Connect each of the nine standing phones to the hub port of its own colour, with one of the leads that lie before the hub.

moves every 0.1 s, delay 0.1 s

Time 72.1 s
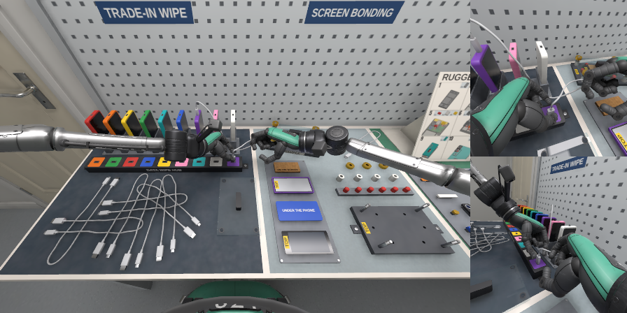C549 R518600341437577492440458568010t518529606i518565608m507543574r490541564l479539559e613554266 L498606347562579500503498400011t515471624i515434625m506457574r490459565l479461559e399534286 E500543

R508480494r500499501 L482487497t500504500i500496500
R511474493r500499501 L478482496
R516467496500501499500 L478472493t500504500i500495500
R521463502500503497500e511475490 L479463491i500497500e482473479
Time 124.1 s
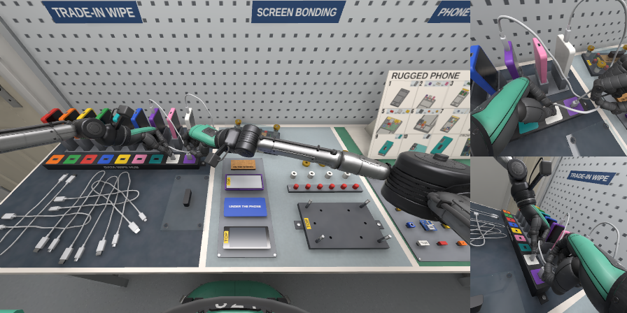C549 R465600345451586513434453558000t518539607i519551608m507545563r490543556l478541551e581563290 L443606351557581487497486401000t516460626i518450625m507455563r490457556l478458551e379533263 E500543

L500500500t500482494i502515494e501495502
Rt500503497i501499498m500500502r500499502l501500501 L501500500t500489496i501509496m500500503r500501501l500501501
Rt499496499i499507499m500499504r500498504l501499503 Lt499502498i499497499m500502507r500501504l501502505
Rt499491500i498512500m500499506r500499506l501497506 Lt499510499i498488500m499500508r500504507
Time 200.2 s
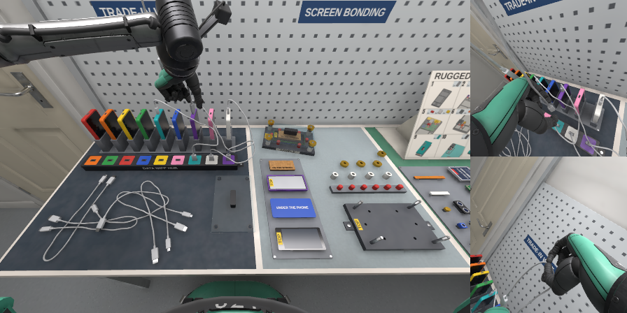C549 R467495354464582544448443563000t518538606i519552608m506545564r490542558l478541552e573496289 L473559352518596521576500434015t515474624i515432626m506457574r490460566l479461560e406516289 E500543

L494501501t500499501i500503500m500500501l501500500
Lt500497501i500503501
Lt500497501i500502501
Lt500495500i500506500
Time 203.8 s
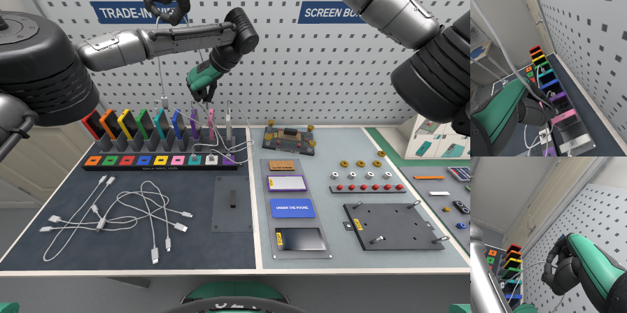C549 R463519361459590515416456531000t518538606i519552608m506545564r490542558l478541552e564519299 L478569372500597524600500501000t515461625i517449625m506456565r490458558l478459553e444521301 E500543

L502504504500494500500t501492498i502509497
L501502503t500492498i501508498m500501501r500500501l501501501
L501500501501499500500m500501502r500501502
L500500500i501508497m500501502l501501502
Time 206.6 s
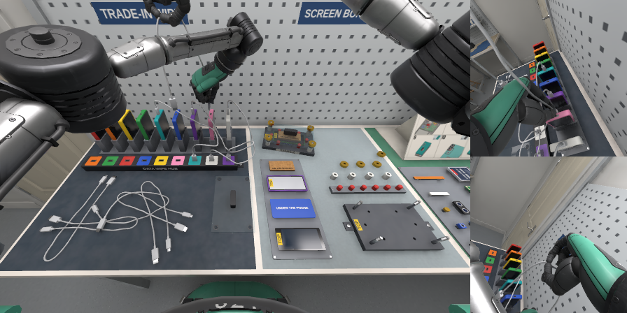C549 R463519361459590515416456531000t518538606i519552608m506545564r490542558l478541552e564519299 L479572375498597525599500510000t515462625i517450625m506456567r490458559l479459554e451523301 E500543

Rt500506497i501494497r500501499l500500499 L500500499500501499500
R500500500500502500500m500500499 L500501498500503497500
Rt500507497r500501499 L500503498500504496500
R499499499500503500500m500500499r500501499l500501499 L500503498501504496500
Rt500507496 L500504498
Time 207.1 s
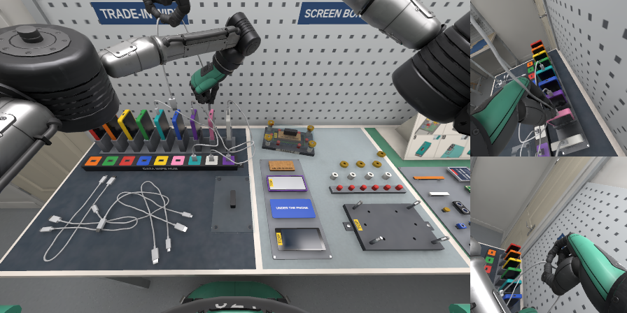C549 R463519361459590516416456533000t518538607i520551608m506545564r490543557l478541552e564519299 L479572374502597525600496507000t515462625i517450625m506456567r490458559l479459554e447523301 E500543

R500499499500502500500i501494496 L500504499
R501500500
R501500500500501500500 L501501500
L501501500
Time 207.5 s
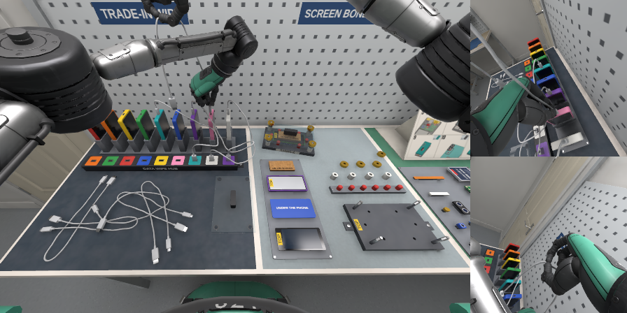C549 R463519361459590517417456535000t519539607i521551608m506545563r490543556l478542551e565518299 L480574374504597525600494505000t515462625i517450625m506456567r490458559l479459554e445523301 E500543

L500502499
L500502499
L500502500
L500502500
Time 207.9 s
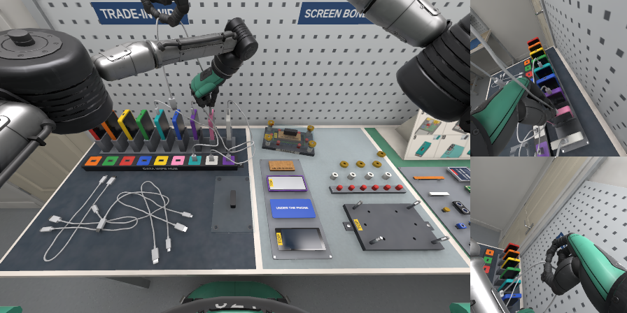C549 R463519361460590517417456536000t519539606i521551608m506545563r490543556l478542551e565518299 L480574374504597525600494505000t515462625i517450625m506456567r490458559l479459554e445524301 E500543

L500502500
L500502500t501490497i502509497
Lt501489497i502510497m500500499r500500499
Ll500500499
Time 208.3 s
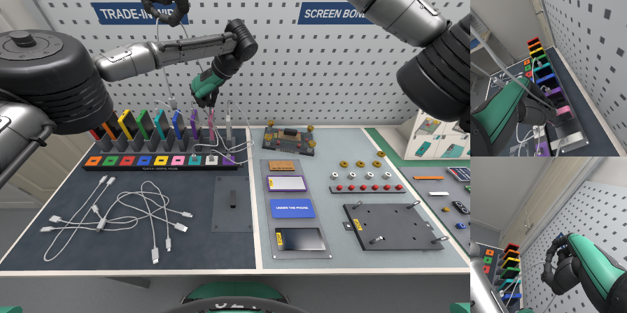C549 R463519361460590517417456536000t519539606i521551608m506545563r490543556l478542551e565518299 L480575374504597525600494505000t515462625i517450625m506456567r490458559l479459554e445524302 E500543

hold
Lt500488496i501512495
L500502500t500487496i501513495
L500503500t501486495i502514494m500500499r500499499
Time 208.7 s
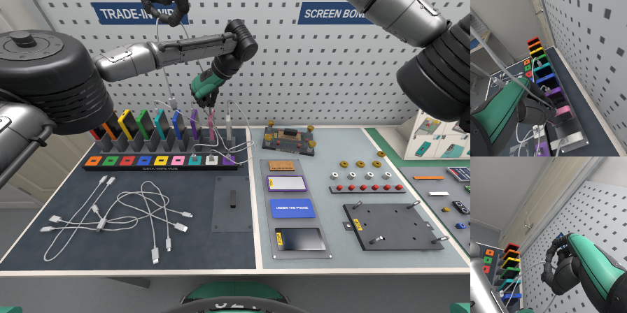C549 R463519361460590517417456536000t519539606i521551608m506545563r490543556l478542551e565518299 L480575374504597525600494505000t515461625i517449625m506456566r490458558l478459553e445524302 E500543

Lt501486495i503515494m500499498r500499498l500499499
L500503500
Ll500499499
Lm500500499
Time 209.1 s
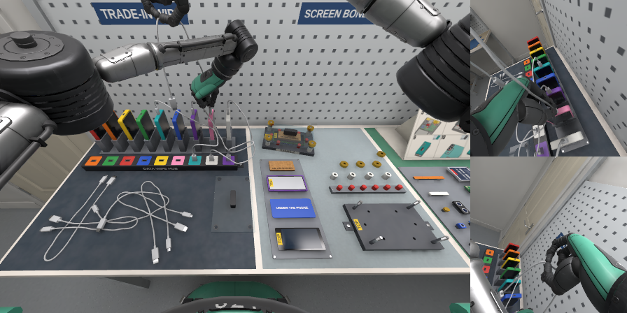C549 R463519361460590517417456536000t519539606i521551608m506545563r490543556l478542551e565518299 L480575374504597525600494505000t518461625i522450626m506455564r490457557l478459552e445524302 E500543

hold
Lt498490497i496509496
R500499500500499500500 L500500500m500501502r500500501l501501501
R500500500500498500500 L500499500i497510496m500501503r500501502l501501502
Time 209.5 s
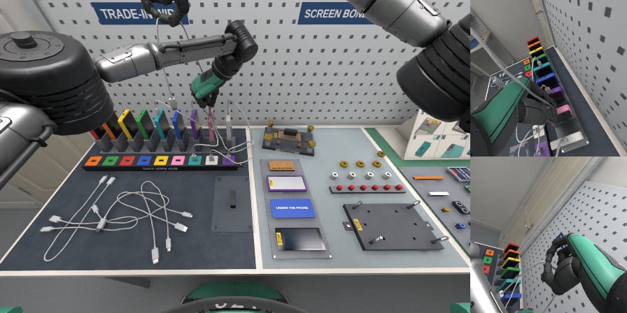C549 R463519361460590517417456536000t519539606i521551608m506545563r490543556l478542551e565518299 L480575374504597525600494505000t517461625i522450626m506455563r490457557l478458551e445524302 E500543

R500500500500497500500 L500498500t500490497i500511496
R500500500500497500500 L500496500t501488496i501513495
R500499500500497500500 L500496499501498499500t501487495i501514494m500500499r499499499l500500499
R500499500500497500500 L500498498502496499500t501485495i501514494m500499498
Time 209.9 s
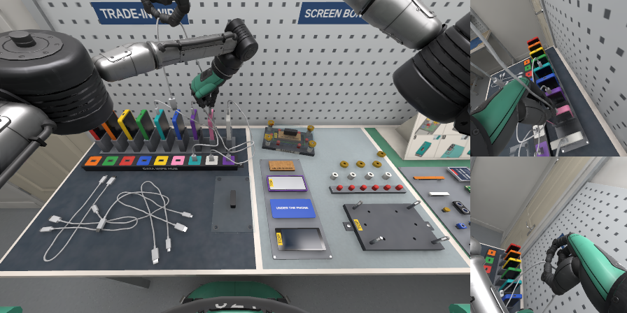C549 R463519361459590516416456533000t519539606i521551608m506545563r490543556l478542551e564519299 L480575374504597525600494505000t515461625i519450625m506456566r490458559l479459553e445524301 E500543

L500500498502494499500r500499498l500499498
R500500500500498499500 L500500499502494499500m500499498
R500500500500497500500 L500500499502495499500t500486495
R500499500500497500500 Lr500500499
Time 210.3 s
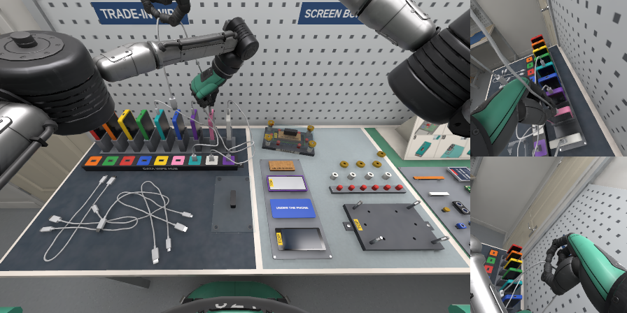C549 R463519361459590514415457530000t519539606i521551608m506545563r490543556l478542551e563519300 L480574374504596528599493512000t517460625i521450626m506455564r490457557l478458551e445524301 E500543

hold
L500500500500499500500
L501501499
L501502499
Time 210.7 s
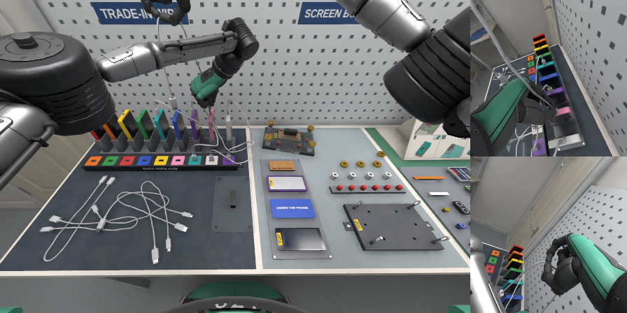C549 R463519361458590513414457527000t519539606i521551608m506545563r490543556l478542551e562519300 L480574374503596529599492514000t517460625i521450626m506455563r490457556l478458551e445525301 E500543

L500502500
L499503500
L500503500
L500503500
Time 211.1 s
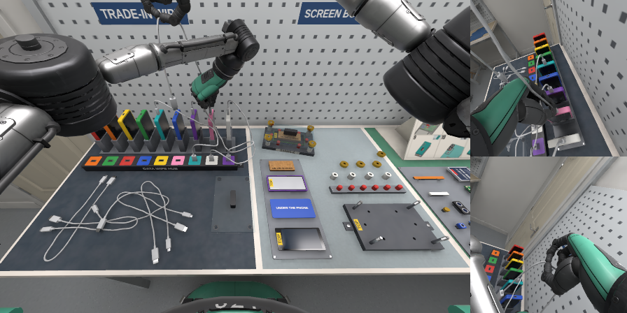C549 R463519361459590513414457527000t519539606i521551608m506545563r490543556l478542551e562519300 L480575373503596529599492515000t517460625i521450626m506455563r490457556l478458551e446525302 E500543

hold
hold
R500500500500498500500 L500501500
R500500500500496500500 L499499500
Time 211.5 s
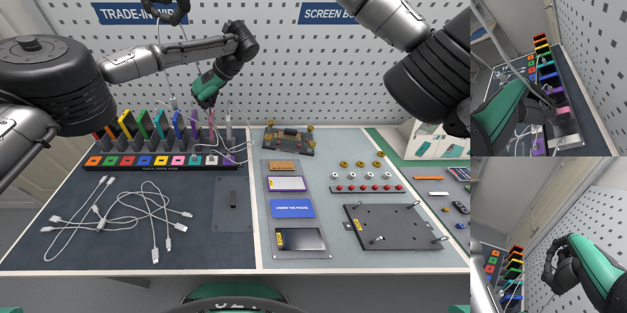C549 R463519361459590513414457527000t519539606i521551608m506545563r490543556l478542551e562519300 L480575374503595530599492515000t517460625i521450626m506455563r490457556l478458551e446525302 E500543

R499500500500495500500 L499497500
R499500500500495500500 L500496500
R500500500500495500500 L501496500500498500500
R501500500500495500500 L501498499501495500500
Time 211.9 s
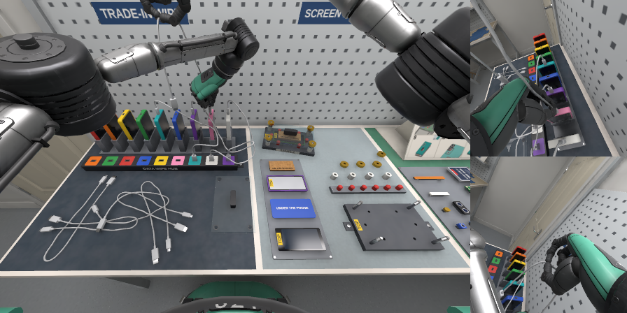C549 R463519360458590510413457521000t519539606i521551608m506545563r490543556l478542551e560520300 L480574373503596529599492515000t517460625i521450626m506455563r490457556l478458551e445525301 E500543

R500499500500494500500 L501499499501492500500
R500499500500495500500 L501500499500490500500
R499500500500495500500 L501500499500489500500
R500500500500495500500 L501500499501490500500
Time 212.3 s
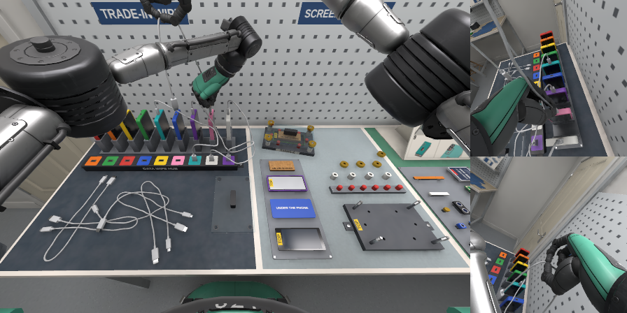C549 R463519360457590507411456515000t519539606i521551608m506545563r490543556l478542551e557521300 L480574373500595530596492526000t517460625i521450626m506455563r490457556l478458551e449525301 E500543

R500500500500495500500 L501500499501491500500
R500500499500495500500 L501499500500493499500
R500500499500495500500 L500499500500495499500
R500499500500495500500 L500499500500497500500
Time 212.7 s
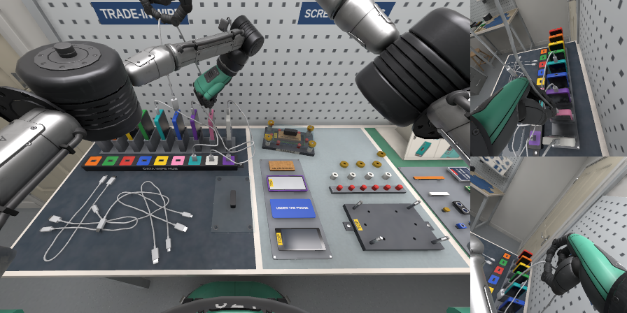C549 R463519360456590504410456508000t519539606i521551608m506545563r490543556l478542551e553521300 L480574373497595530592491537000t517460625i521450626m506455563r490457556l478458551e455527301 E500543

L500500499
L500501499
hold
L500502500
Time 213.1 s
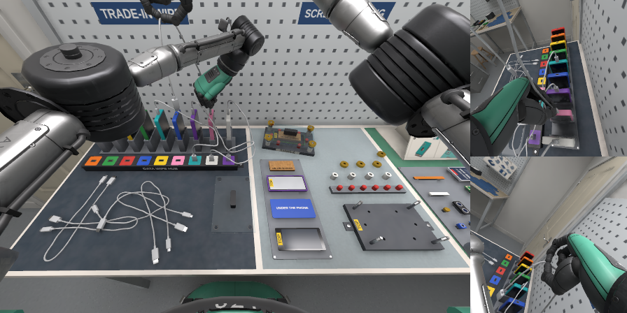C549 R463519360456590502410456505000t519539606i521551608m506545563r490543556l478542551e551520300 L480574373496595530592492539000t517460625i521450626m506455563r490457556l478458551e456527301 E500543

L500502500
L500502500
L500502500
L500503500
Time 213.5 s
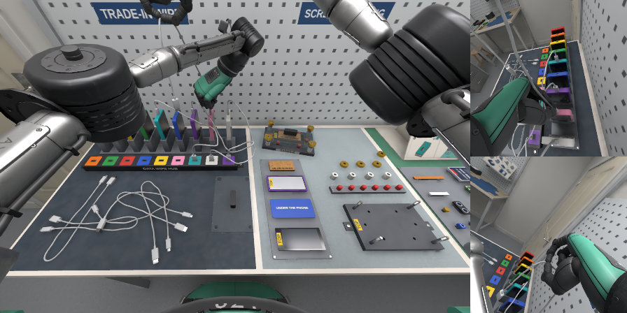C549 R463519360456590502410456505000t519539606i521551608m506545563r490543556l478542551e551520300 L480575373496595530592491539000t517460625i521450626m506455563r490457556l478458551e456527301 E500543

hold
hold
hold
hold
hold
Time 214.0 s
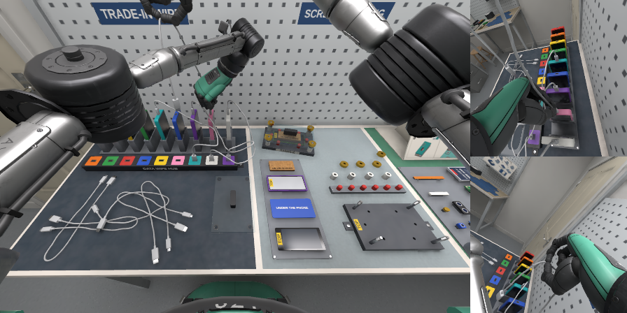C549 R463519360456590502410456505000t519539606i521551608m506545563r490543556l478542551e551520300 L480575373496595530592491539000t517460625i521450626m506455563r490457556l478458551e456527301 E500543

R500500501
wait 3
L500503500
hold
L500503500
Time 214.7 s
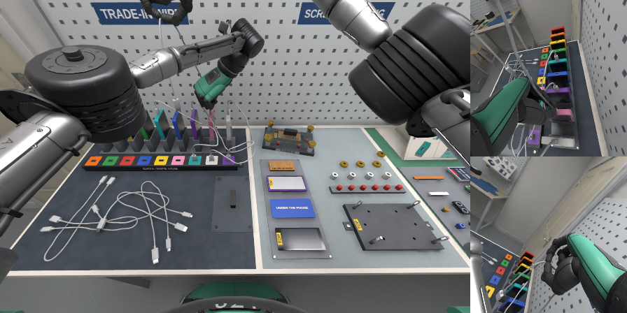C549 R463519360456590502410456505000t519539606i521551608m506545563r490543556l478542551e551520300 L480575373496595530592491539000t517460625i521450626m506455563r490457556l478458551e456527301 E500543

hold
hold
R500500501500501500500 L500501500
R500499500500502500500 L500499500
R500500500500503500500 L500497500
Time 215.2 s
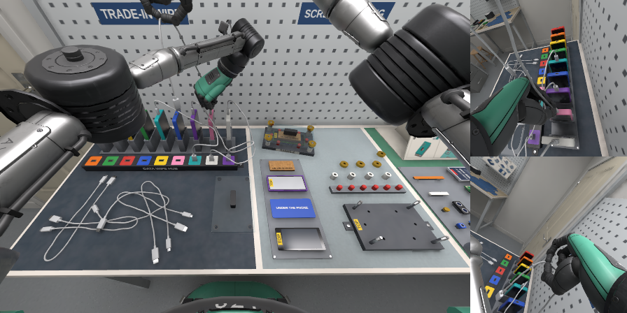C549 R463519361456590503410456506000t519539606i521551608m506545563r490543556l478542551e551520300 L480575373496595530592491539000t517460625i521450626m506455563r490457556l478458551e456527301 E500543

R500500500500504500500 L499496500
R501499500500504500500 L499497500500502500500e496494500
R501499499500504500500e509498500 L499498499500505500500
R500499499500503500500e508498499 L499499499500507501500
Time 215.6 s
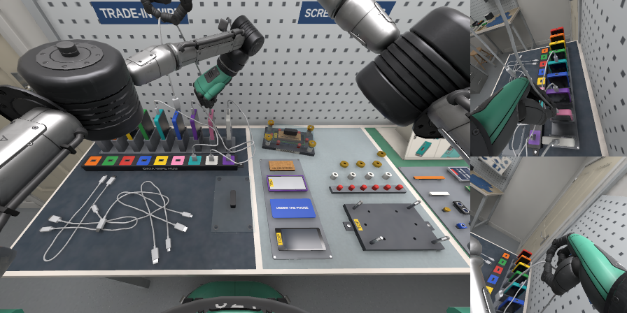C549 R463519360457590505411457510000t519539606i521551608m506545563r490543556l478542551e553520300 L480574373497595530592492537000t517460625i521450626m506455563r490457556l478458551e455526301 E500543

R500499499500503500500e508497499 L500499500500507501500
R500501499500503500500e506502500 L500501500500506500500
R500499500500503500500e506499499 L499499500500504500500
Re503500499
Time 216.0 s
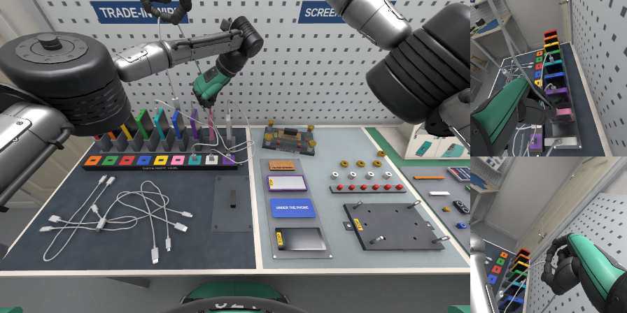C549 R463519360457590507411456514000t519539606i521551608m506545563r490543556l478542551e556520300 L480574373499595530595492529000t517460625i521450626m506455563r490457556l478458551e451525301 E500543

R500500499500501500500 L500501499
L500500500
L500502500
R500500500 L500503500
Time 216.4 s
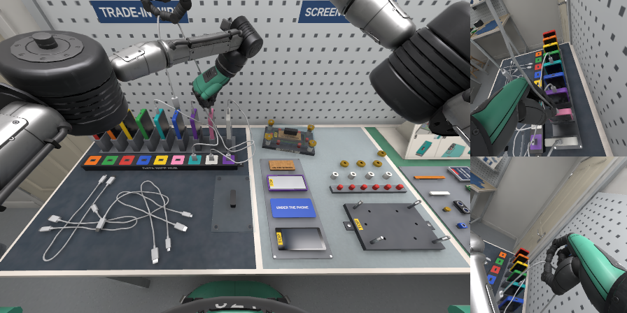C549 R463519360457590507411456516000t519539606i521551608m506545563r490543556l478542551e557519300 L480574373499595530596492528000t517460625i521450626m506455563r490457556l478458551e450524301 E500543

L500503500
L500503500
L500503500
hold
L500503500
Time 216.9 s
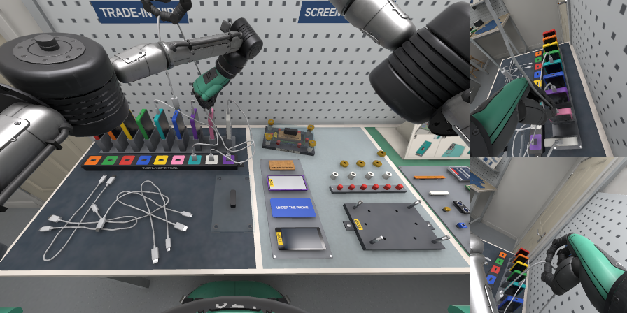C549 R463519360457590507411456516000t519539606i521551608m506545563r490543556l478542551e557519300 L480575373499595531596492528000t517460625i521450626m506455563r490457556l478458551e450525301 E500543

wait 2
L500505500t500483494i499518492
L500507501
L500509501t500482493
L500512501i501518492
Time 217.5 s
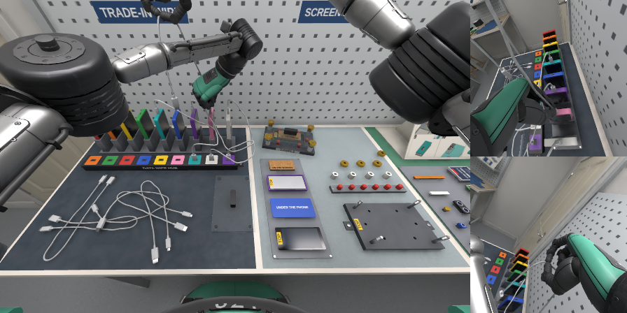C549 R463519360457590508411456516000t519539606i521551608m506545563r490543556l478542551e557519300 L480575373499595531596492528000t516461625i519450625m506455563r490457556l478458551e450525301 E500543

L500513501
L500514501
L500516502
L500515502
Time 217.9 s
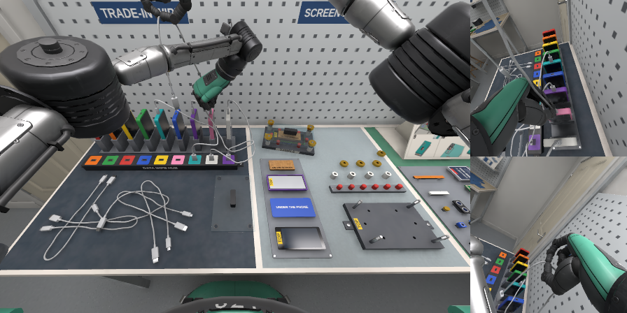C549 R463518360457590508411456516000t519539606i521551608m506545563r490543556l478542551e557520301 L480576374499595531596492528000t515461625i518451625m506455563r490457556l478458551e450526302 E500543

L501515501
L501515500
hold
hold
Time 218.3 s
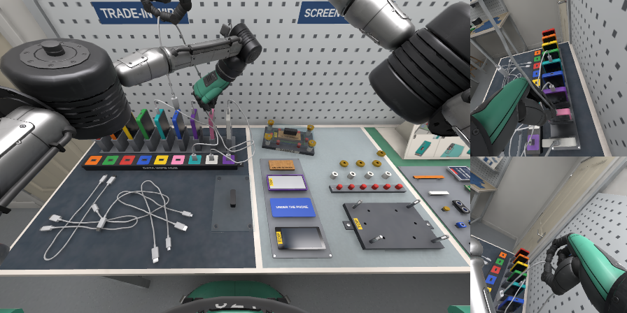C549 R463518360457590508411456516000t519539606i521551608m506545563r490543556l478542551e557520301 L480577374499595532596492528000t515462625i518452625m506455563r490457556l478458551e451526302 E500543

L500511500t501485495i501512495
L500507500t500489497i500508497m500501502r500500501l501501501
L500504501t501488497m500501503r500501503l501501502
L500501500m500501503r500501502
L500500499t501493497i501503498m500501504r500501502l501501502
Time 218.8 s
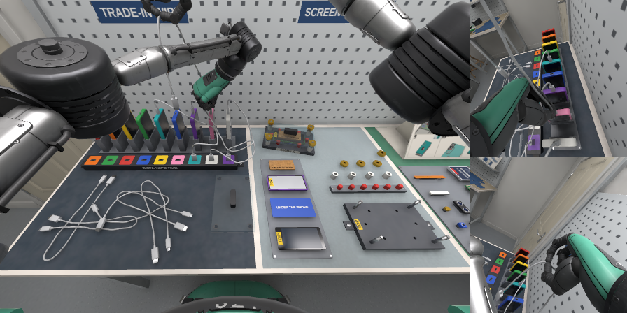C549 R463519360457590507411456516000t519539606i521551608m506545563r490543556l478542551e557519300 L480576374499595531596492528000t514462625i517452625m506456565r490458557l479459552e450526301 E500543

Lt501502499i499493501m500500506r500500502l501502503
Lt501508499i498484501m500500506r500501507l500501505
Lt500508499i497480501m500500506
Li498485498m500500503l500500503
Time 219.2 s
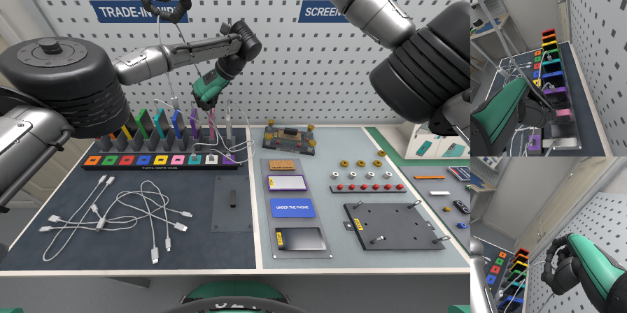C549 R463518360457590507411456516000t519539606i521551608m506545563r490543556l478542551e557519300 L480576373499595530596492528000t515466625i516447626m506456571r490459561l479461556e450526301 E500543

L500500500t500503500i499495499l500500502
Li500501500
hold
Lt500499500
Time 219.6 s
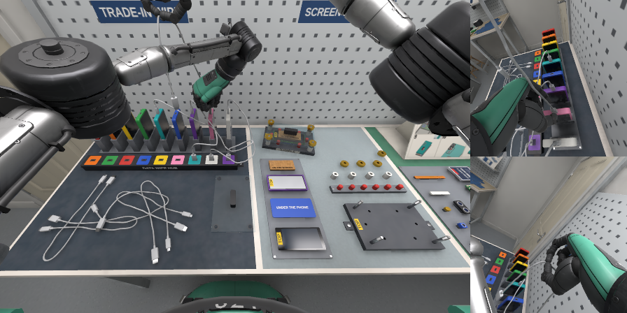C549 R463518360457590507411456516000t519539606i521551608m506545563r490543556l478542551e557519300 L480576373499595530596492528011t515471624i515434625m506456574r490459566l479461559e451526301 E500543

L500500499500501500500t500502500i500498500
L500500497500503500500
L500499494500505501500t500503500i500497500
L499498489499508502500t500503500i500497500
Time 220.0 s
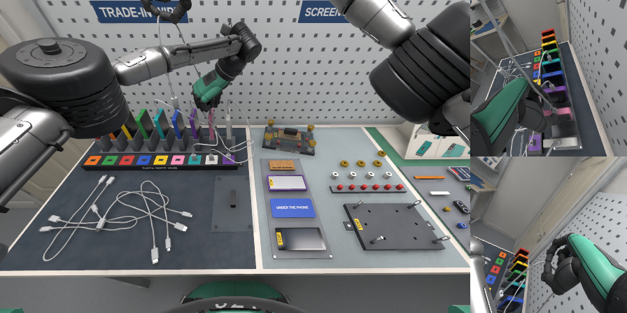C549 R463519360457590507411456516000t519539606i521551608m506545563r490543556l478542551e557519300 L480576373499595530596492526013t515473624i515434625m506456574r490459566l479461559e449526301 E500543

L499499485499512502500t500503500i500497500
L499499481499515503500t500505500i500495500
L500498478499518503500t500503500i499497500e471491497
L498496473499519503500t500505500i499495500e467487494
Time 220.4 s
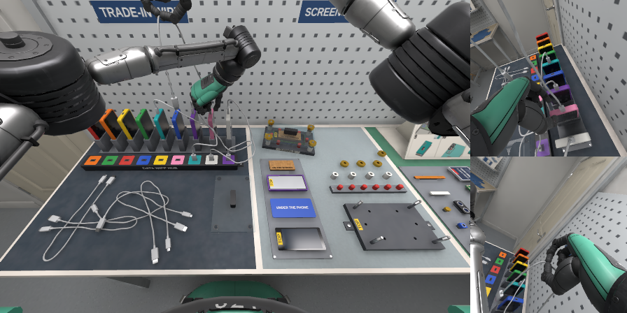C549 R463519360457590507411456516000t519539606i521551608m506545563r490543556l478542551e557519300 L480576368501595530599495511018t515476624i515430625m506456574r490459566l479461559e440524301 E500543

L496494469500520502500i500496500
L494492464502520500500
L492491461503520499500
L490489458504519498500
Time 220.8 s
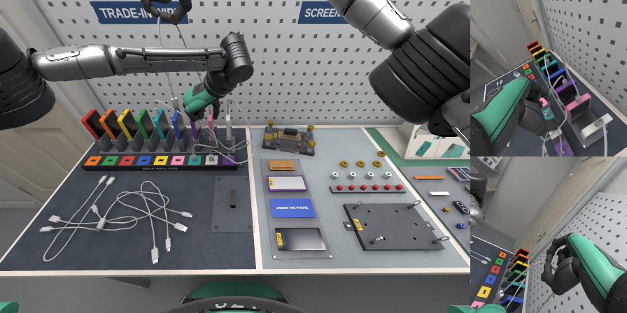C549 R463519360457590507411456516000t519539606i521551608m506545563r490543556l478542551e557520300 L478574356507595530599498483025t515481624i515425625m506456574r490459566l479461559e425520298 E500543

L488487458505519497500e453491477
L484486462506519496500
L480486467505519496500
L475487474505519496500
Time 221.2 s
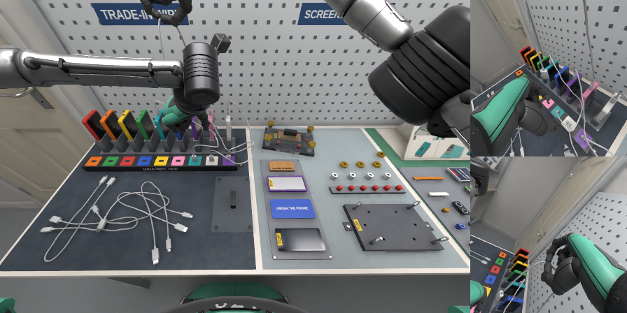C549 R463519361457590507411456516000t519539606i521551608m506545563r490543556l478542551e557520300 L473569340519592534590497457026t515481624i515425625m506456574r490459566l479461559e406517289 E500543

L470486482505519496500
L465485489506519496500
L463485492506519496500
L465486494506517496500
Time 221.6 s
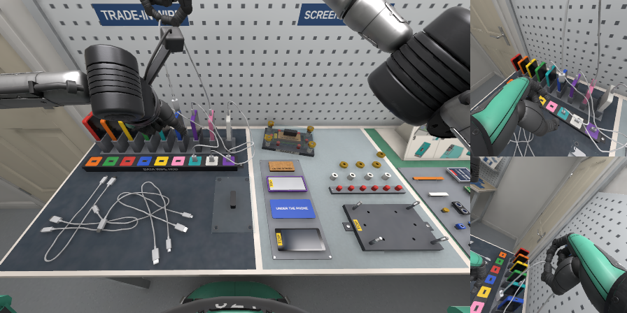C549 R463520361457590507411456516000t519539606i521551608m506545563r490543556l478542551e558520300 L462564333534588534575497434026t515481624i515425625m506456574r490459566l479461559e385521270 E500543

L468487496505515496500
L473489497504513497500
L478491498503511498500
L485494498503508499500
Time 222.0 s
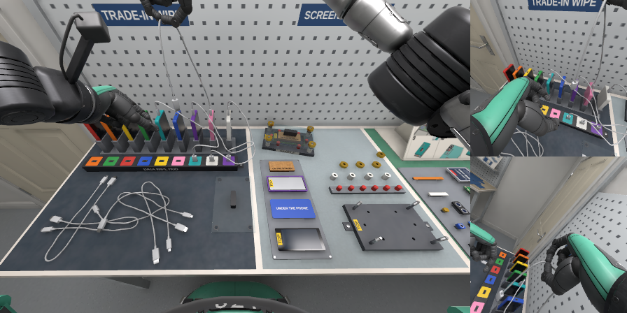C549 R463520361457590507411456516000t519539606i521551608m506545563r490543556l478542551e558520300 L449558331545583532559499419026t515481624i515425625m506456574r490459566l479461559e373528245 E500543

L489496499502505499500
hold
L498499500
hold
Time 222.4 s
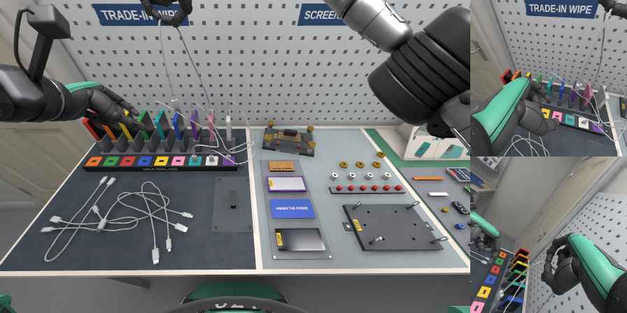C549 R463520361457590507411456516000t519539606i521551608m506545563r490543556l478542551e558520300 L444556330549582530552500415026t515481624i515425625m506456574r490459566l479461559e371531236 E500543

hold
L504500506
L508499513500501500500
L514499521500501501500
L517499526500501501500
